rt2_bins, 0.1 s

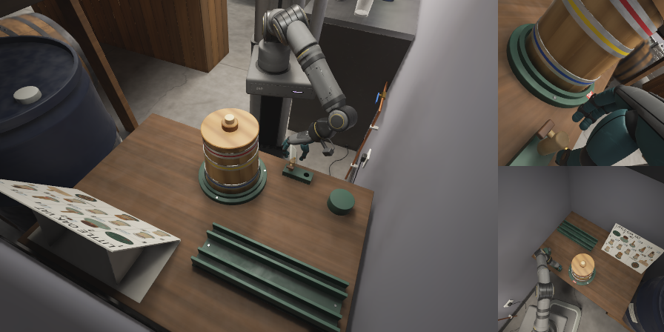R 506 110 877, 0 0 -100, -24 -97 0, 36, tips 13 15 105, 20 64 105, 5 63 106. Base. Camera 1113 24 1557, -62 -7 -78, -13 99 2

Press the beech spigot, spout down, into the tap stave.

0 128 128 122 128 128 128 140 128 128 128 128 128 128 128 128 128 128 128 128
